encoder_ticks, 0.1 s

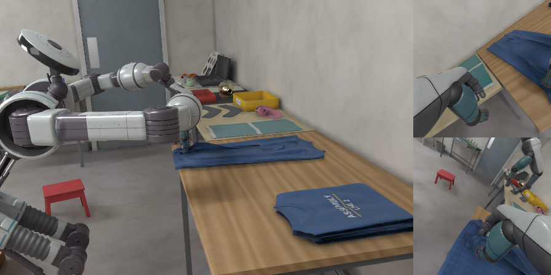R joints 128 27 -95 101 99 -51 -15, 684 130 30, 0 -2 -100, 7 100 -2, 31, tips 21 32 154, 30 84 155, 6 84 154. L joints 129 75 -83 114 -107 68 -142, 730 381 139, 0 -1 -100, -100 8 0, 30, tips 21 -33 153, 30 -83 155, 6 -83 154. Torso joints 272. Base. Camera 446 -1665 608, 18 94 -28, 98 -20 -5
3503,2355,970,3200,3177,1471,1873,31,21,32,154,30,84,155,6,84,154,3515,2901,1109,3350,831,2825,429,30,21,-33,153,30,-83,155,6,-83,154,272,0,0,2048

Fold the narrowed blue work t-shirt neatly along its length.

3507,2364,963,3206,3184,1476,1866,30,21,33,154,30,84,155,6,84,154,3514,2901,1108,3349,830,2824,429,30,21,-32,153,30,-83,155,6,-83,154,273,0,0,2048
